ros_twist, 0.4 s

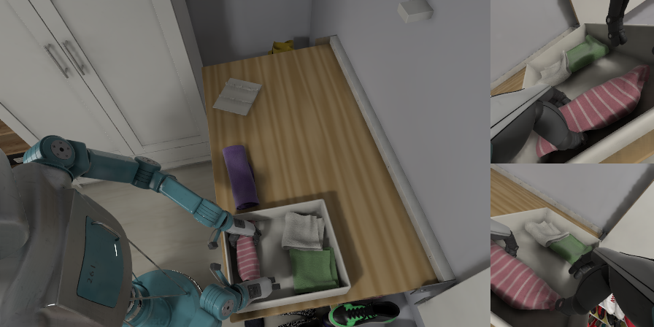R 523 -80 869, -4 24 -97, 100 1 -4, 54, tips 15 12 124, 21 82 125, 4 82 125. L 498 80 807, -11 -17 -98, -99 -5 12, 45, tips 15 -17 124, 21 -77 125, 4 -77 125. Base. Camera 560 -319 1915, -1 55 -84, 98 -14 -11

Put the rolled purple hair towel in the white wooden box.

right_twist: {linear: {x: 0.000, y: 0.000, z: 0.000}, angular: {x: 0.00, y: 0.00, z: 0.00}}
right_gripper: {position: 0.055}
right_thumb: {thumb_x: 0.000, thumb_y: 0.000, thumb_z: 0.000}
right_index: {index_x: 0.000, index_y: 0.000, index_z: 0.000}
right_middle: {middle_x: 0.000, middle_y: 0.000, middle_z: 0.000}
left_twist: {linear: {x: 0.006, y: -0.003, z: 0.009}, angular: {x: -0.01, y: 0.03, z: -0.06}}
left_gripper: {position: 0.057}
left_thumb: {thumb_x: -0.001, thumb_y: 0.013, thumb_z: 0.000}
left_index: {index_x: 0.000, index_y: -0.012, index_z: 0.000}
left_middle: {middle_x: 0.000, middle_y: -0.010, middle_z: 0.000}
cmd_vel: {linear: {x: 0.000, y: 0.000}, angular: {z: 0.000}}
